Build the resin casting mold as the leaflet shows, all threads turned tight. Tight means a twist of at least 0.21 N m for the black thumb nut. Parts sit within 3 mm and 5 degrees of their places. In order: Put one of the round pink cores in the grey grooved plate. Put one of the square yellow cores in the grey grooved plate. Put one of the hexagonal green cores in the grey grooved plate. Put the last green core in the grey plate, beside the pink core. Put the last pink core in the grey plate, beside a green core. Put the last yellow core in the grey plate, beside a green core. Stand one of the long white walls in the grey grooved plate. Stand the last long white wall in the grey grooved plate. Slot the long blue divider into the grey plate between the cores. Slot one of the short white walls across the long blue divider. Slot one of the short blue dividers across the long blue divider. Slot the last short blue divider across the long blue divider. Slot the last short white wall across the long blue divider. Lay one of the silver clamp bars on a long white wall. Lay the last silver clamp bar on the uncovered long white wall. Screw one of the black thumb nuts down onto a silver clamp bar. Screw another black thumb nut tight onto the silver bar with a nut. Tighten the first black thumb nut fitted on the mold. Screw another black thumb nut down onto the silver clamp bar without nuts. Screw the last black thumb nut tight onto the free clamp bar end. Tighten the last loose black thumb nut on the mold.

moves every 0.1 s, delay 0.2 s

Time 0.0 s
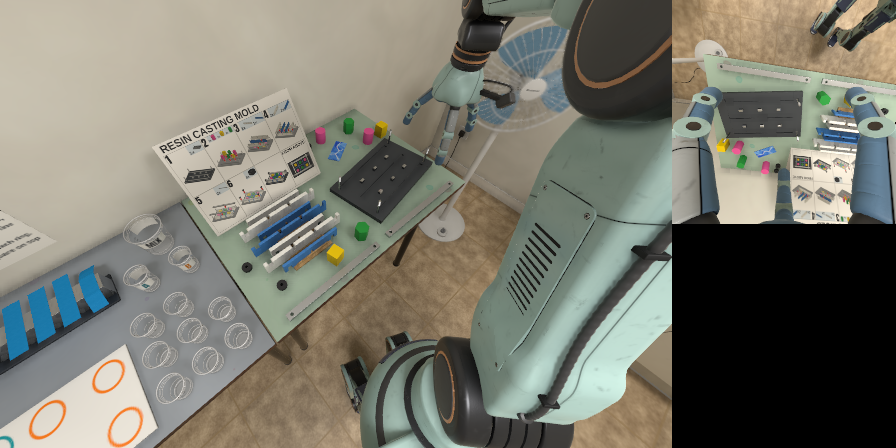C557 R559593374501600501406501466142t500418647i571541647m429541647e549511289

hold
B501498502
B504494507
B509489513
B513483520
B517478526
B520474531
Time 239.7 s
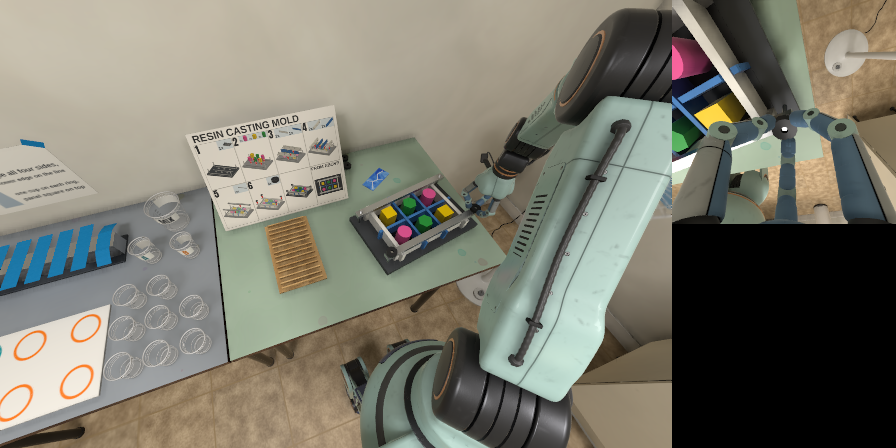C557 R607656369500600500578500438022t500481645i519502644m489515645e574533316

Ri474504488m510472487
Ri473505488m510471486
R501498499500503499500t501518491i473506488m510469486
R501498499500514499500t501518491i473507488m509468486
R500498499500525500500t501518491i473509488
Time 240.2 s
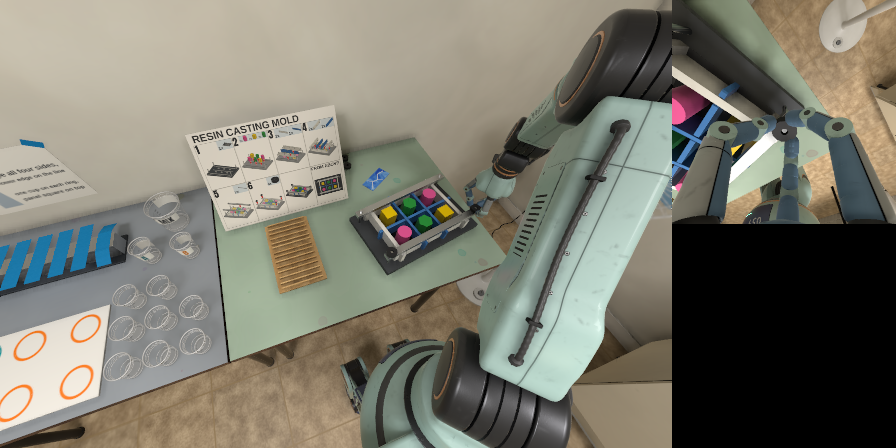C557 R607656369500600500565500424021t500482645i518500644m490517644e574533316

R500498498500530500500t501519490i472510488m509467485
R498498497499528500500t501518491i475513490
R496499498499518500500t501518490i478509491
Rt501519490i481506493
Rt501519490
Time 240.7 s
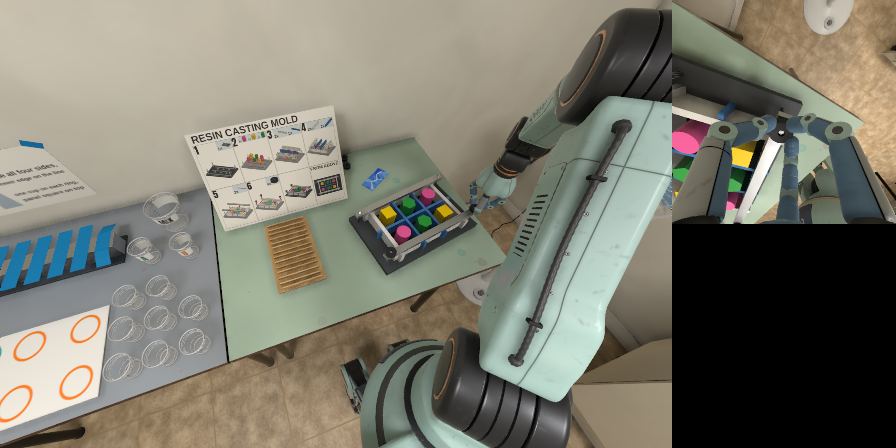C557 R608655369500600500528500404018t500481646i512505642m490518645e574533316

Rt501519490i481507493
Rt501515493i486502495m508474489
Rt500505498i495501499m504493497
Rt500499500i501501500m499500500
Rt500497500i502502500m496501500
R497500499500501501500t500495500i502503500m494501501
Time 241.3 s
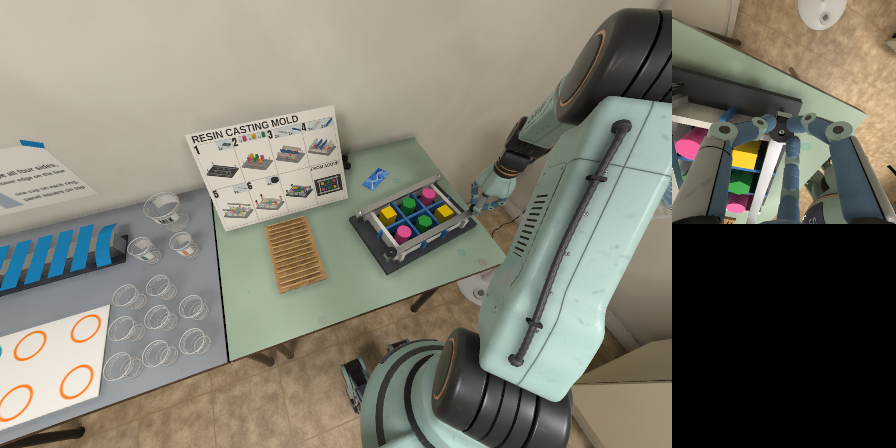C557 R608655369500600500525500403021t500481646i515505643m492520644e574533316

R498501499t500493500i504506501m490501501
Rt500495501i506508503m487496502
Ri507510503m490494501
Rm494494501
Ri502502501
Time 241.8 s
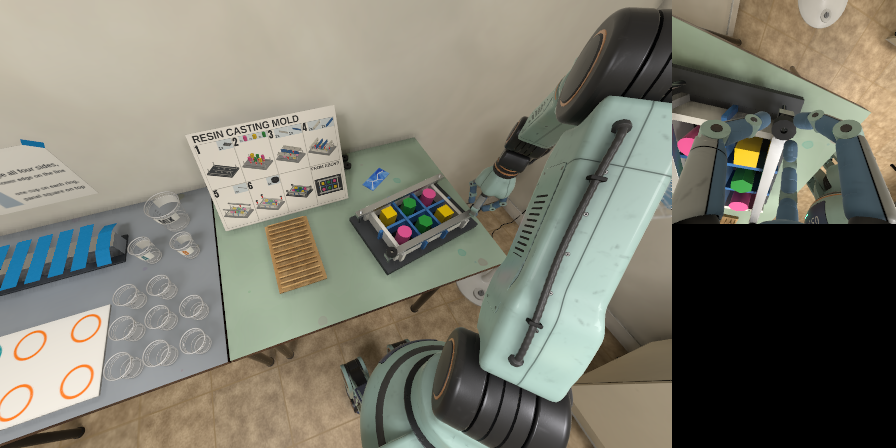C557 R607655369500600500524500403037t500473647i522513646m478517646e574532316

Ri500499500
Ri499498500
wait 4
R500501500
hold
hold
hold
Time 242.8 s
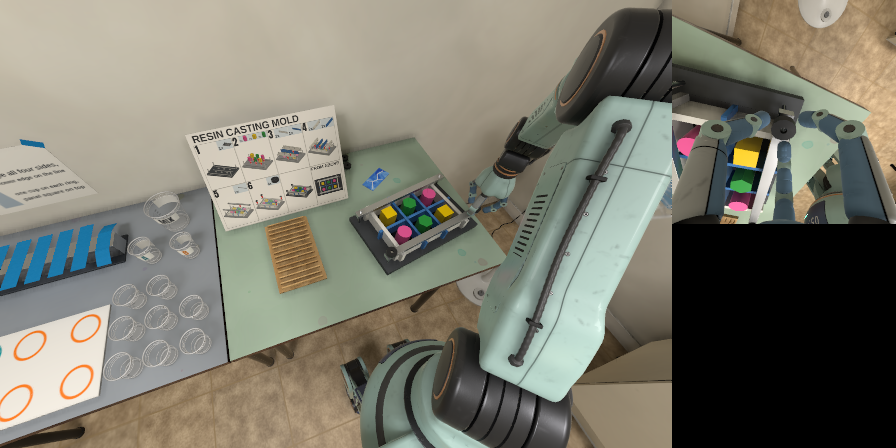C557 R607655369499600500524500403038t500473647i524514646m476514646e575533316

R500491500
R499483499500499500500
R496481498500492500500
R492483496500483500500t500499500i501500500
R486490492500469500500
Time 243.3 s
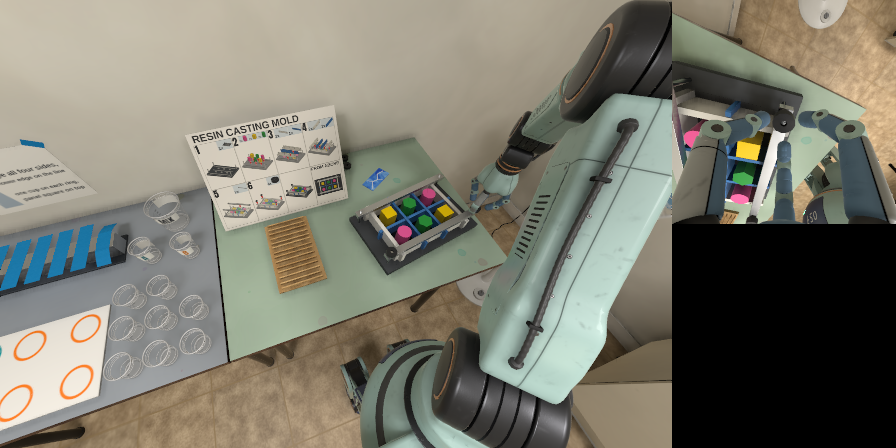C557 R607650369500600500529500404038t500473647i524514646m476514646e573529313

R481497489500457500500
R478500488500450500500
R478500488500448500500
R478499488500448501500
R477500487500448501500
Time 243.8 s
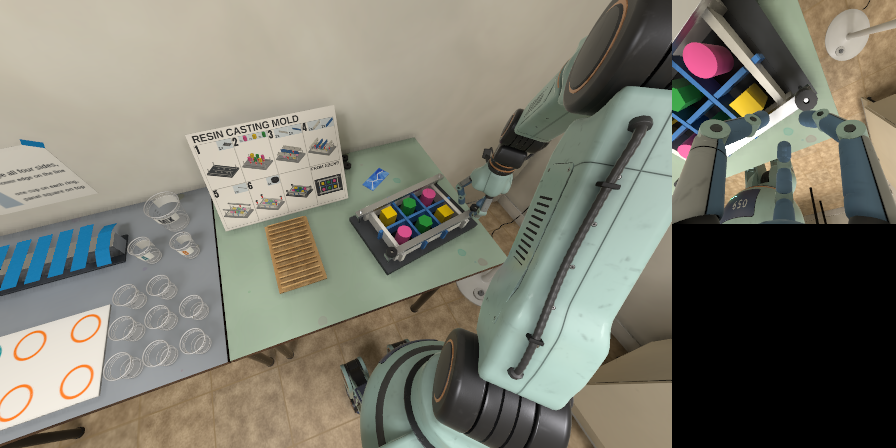C557 R597647363500600500589500454039t500472647i524514646m476514646e567524308

R477500487500448500500
R477500487500447500500
R478500487500448501500
R478500487500448501500
R477500487500447501500
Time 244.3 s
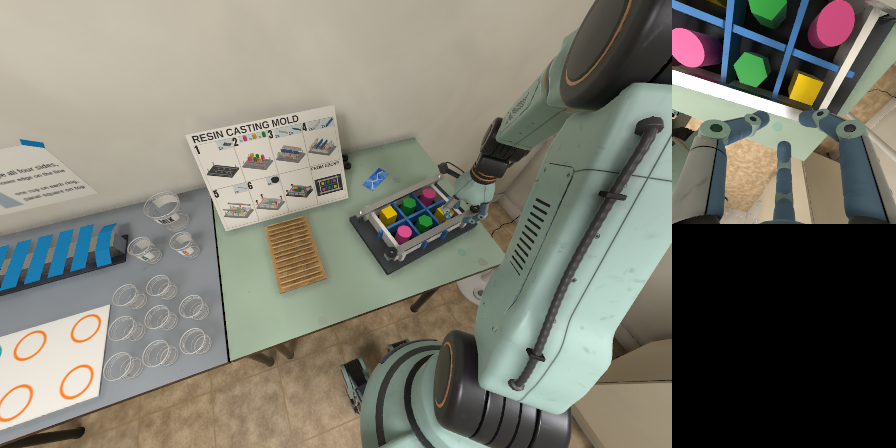C557 R584647356500600500587500549039t500472647i524514646m476514646e560519304

R477499488500448500500
R478500488500448500500
R478500487500448501500
R478500487499447501500
R477499488500447500500
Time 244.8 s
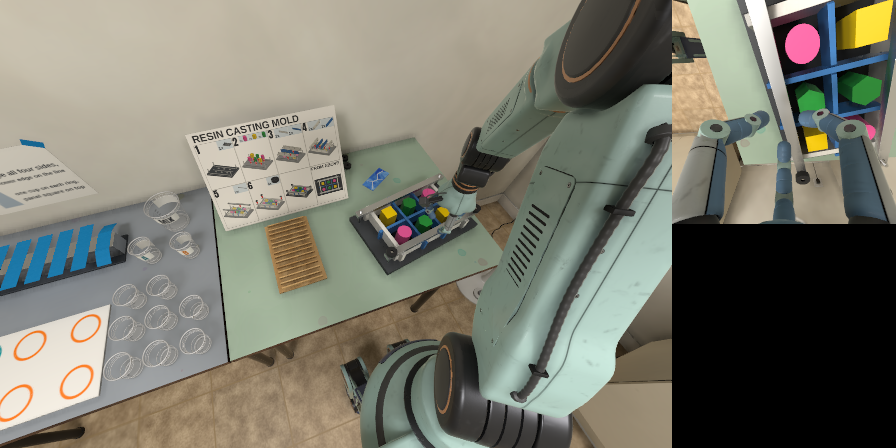C557 R571647349500600500506500600039t500472647i524514646m476514646e555516299

R477500487500448500500
R477500487500447501500
R478500488500447501500
R478500488500448501500
R477500487500448500500
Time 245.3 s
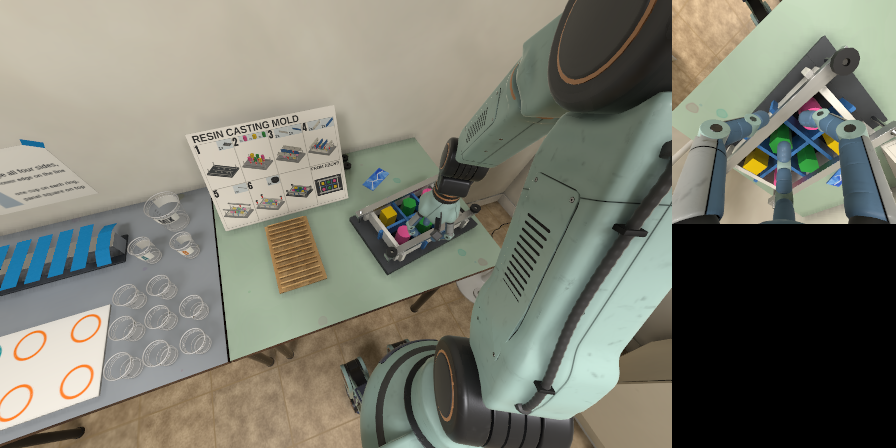C557 R559647342500600500419500558039t500472647i524514646m476514646e549513294

R477500487500447500500
R478499487500448501500
R478500487499449501500
R479502488500450500500
R480506489500454501500
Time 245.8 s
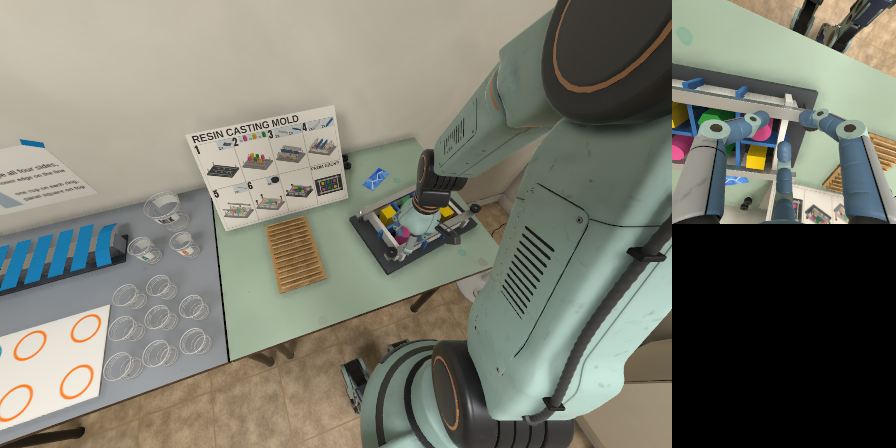C557 R546647335500600500407500464039t500472647i524514646m476514646e545511289

R486511492500467501500
R492514496500481500500
R496510498500491500500
hold
hold
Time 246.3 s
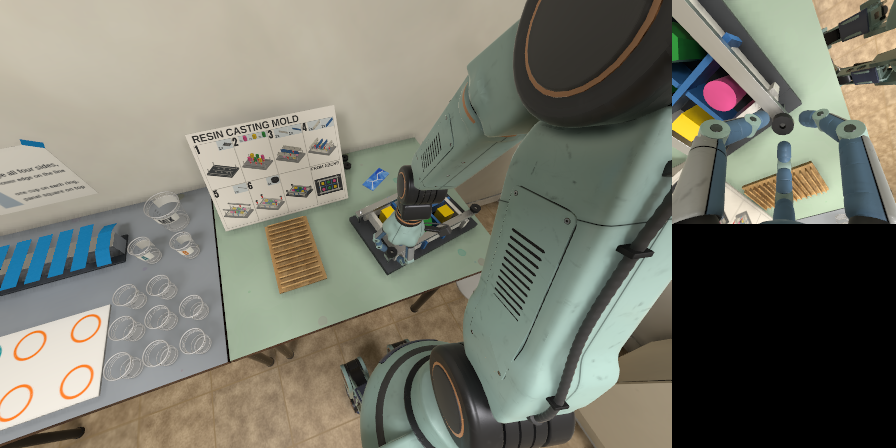C557 R540652331500600500438500421039t500472647i524514646m476514646e542512292

hold
hold
R500500502500507500500
R499500503500512500500
R499503502500509500500
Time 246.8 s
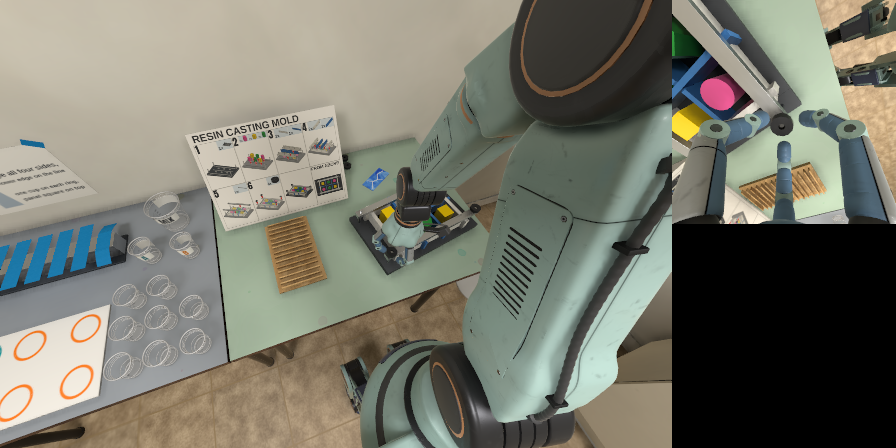C557 R539652332500600500435500424039t500472647i524514646m476514646e542512292

R499505501500504500500
R500507500
R500508500
hold
hold
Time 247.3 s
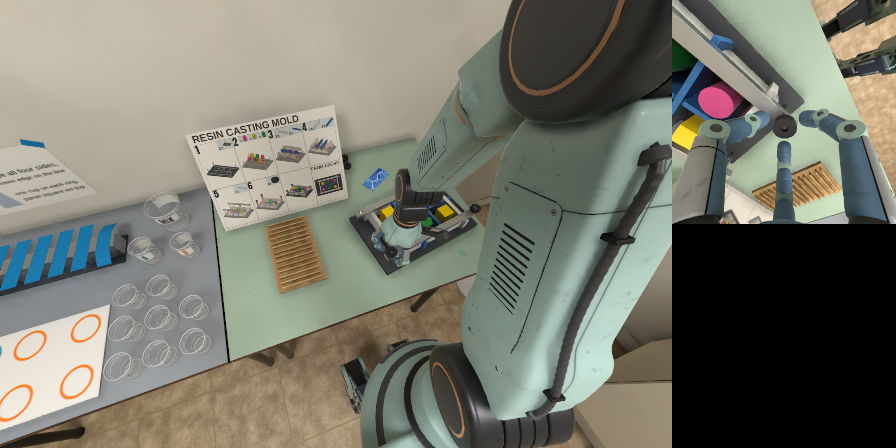C557 R539655332500600500429500430039t500472647i524514646m476514646e542514295

R500500500t500506500i496498500m504497500
hold
Rt500506500i496498500
Rt500504500i496498500m504498500
Ri496498500
